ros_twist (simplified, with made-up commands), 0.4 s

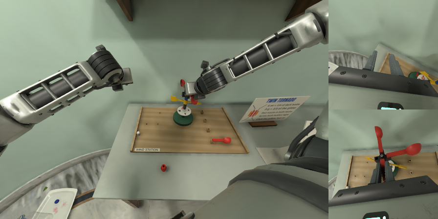R 467 -349 236, 68 -18 -71, -27 -96 -1, 11. L 589 -51 301, 75 -13 -65, -17 -98 0, 35. Base. Head -26 43. Camera 114 -36 547, 66 -32 -68, -43 -90 0

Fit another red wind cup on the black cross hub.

right_twist: {linear: {x: -0.001, y: -0.002, z: -0.026}, angular: {x: 0.00, y: 0.00, z: 0.00}}
right_gripper: {position: 0.000}
left_twist: {linear: {x: 0.000, y: 0.000, z: 0.000}, angular: {x: 0.00, y: 0.00, z: 0.00}}
left_gripper: {position: 0.035}
cmd_vel: {linear: {x: 0.000, y: 0.000}, angular: {z: 0.000}}
head: {pan: 0.00, tilt: 0.00}
